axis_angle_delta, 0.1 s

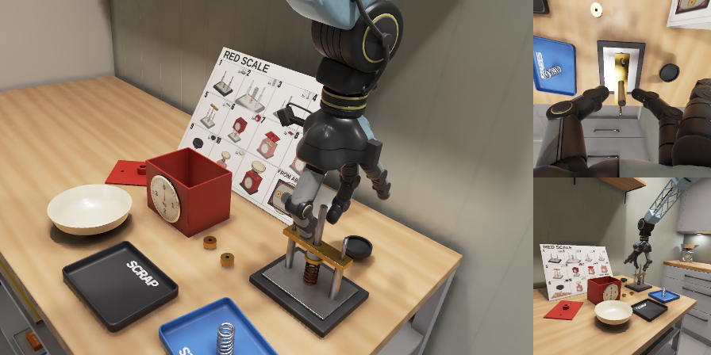R 622 -472 151, 3 -1 -100, 91 -42 3, 38, tips 0 -35 175, 30 121 160, 0 27 177, -30 123 158. Camera 72 -541 514, 84 25 -49, 34 -94 9

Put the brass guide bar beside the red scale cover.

position: 0.0 0.1 -0.9; rotation: -0.80 -0.60 0.06 0.2; gripper: 3.4; thumb: 0.0 0.3 0.0; index: 0.0 0.2 -0.2; middle: 0.0 -0.5 -0.1; ring: 0.0 0.0 0.1
